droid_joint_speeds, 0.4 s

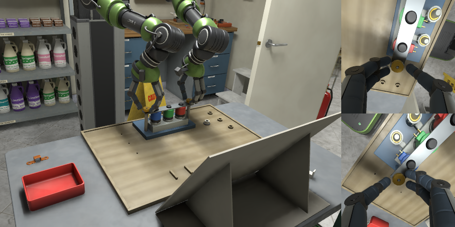R joints -17 38 44 -19 -114 -33, 612 -89 120, 3 4 -100, 68 73 5, 27, tips 0 -23 145, 12 22 147, -12 22 146. L joints -12 44 32 15 -114 22, 612 84 118, 0 0 -100, -99 -16 0, 28, tips 0 23 145, 12 -22 146, -12 -22 146. Torso joints 842. Base. Camera 1354 -480 523, -74 49 -45, 52 85 7

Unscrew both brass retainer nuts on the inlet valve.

[0.00, 0.00, -0.01, -0.02, 0.02, -0.03, 0.89, 0.000, 0.015, 0.000, 0.000, -0.003, -0.002, 0.000, -0.010, 0.000, 0.00, -0.04, 0.07, 0.02, -0.01, 0.06, 0.88, 0.000, -0.013, 0.000, 0.000, 0.010, 0.000, 0.000, 0.014, 0.000, 0.000, 0.000, 0.000, 0.000]
